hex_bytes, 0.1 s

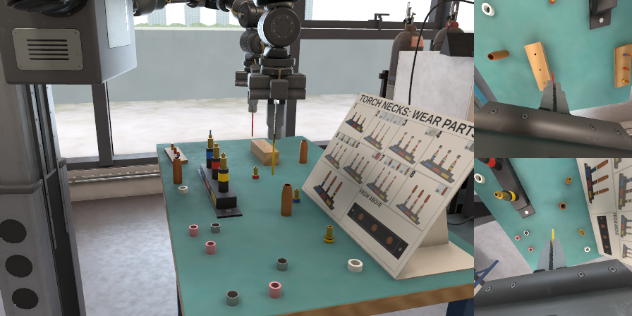R 80 201 785, 0 100 0, 100 0 6, 3. L 54 242 1262, 0 100 0, -98 0 21, 3. Base. Camera 414, 0 31 95, 100 -1 0

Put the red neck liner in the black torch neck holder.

87E7887A7800800800FFF800800800800800800FFD800800800
